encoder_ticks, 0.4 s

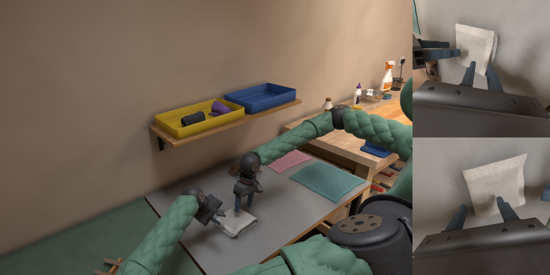R joints 84 30 -101 111 82 -68 78, 655 46 58, -1 20 -98, -8 98 20, 68. L joints 59 61 -73 120 92 -58 53, 645 183 78, 3 -58 -82, -3 81 -58, 26. Torso joints 654. Camera -49 678 856, 75 -50 -43, -57 -82 -6
3004,2385,903,3316,2978,1273,2937,68,2721,2743,1215,3410,3094,1389,2651,26,654

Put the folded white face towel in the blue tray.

3004,2385,903,3316,2978,1273,2937,71,2720,2743,1216,3409,3095,1389,2650,26,654
